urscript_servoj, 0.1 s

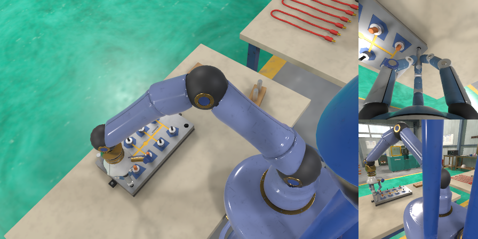R joints -16 39 22 92 -17 52 -56, 487 269 960, -1 0 -100, -18 98 1, 8, tips 0 -11 146, 11 6 146, -11 6 146. Torso joints 586. Base. Camera -5 428 1965, 41 -36 -84, -76 -64 -10
servoj([-0.2875, 0.6893, 0.3820, 1.6093, -0.2938, 0.9061, -0.9774])
rq_move(241)
set_thumb([0.000, -0.011, 0.146])
set_index([0.011, 0.006, 0.146])
set_middle([-0.011, 0.006, 0.146])
set_torso([0.586])
set_base([0.000, 0.000, 0.0000])

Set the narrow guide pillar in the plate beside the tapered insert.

servoj([-0.2928, 0.6901, 0.3734, 1.6149, -0.2902, 0.8971, -0.9796])
rq_move(255)
set_thumb([0.000, 0.004, 0.138])
set_index([-0.007, -0.005, 0.134])
set_middle([0.009, -0.005, 0.133])
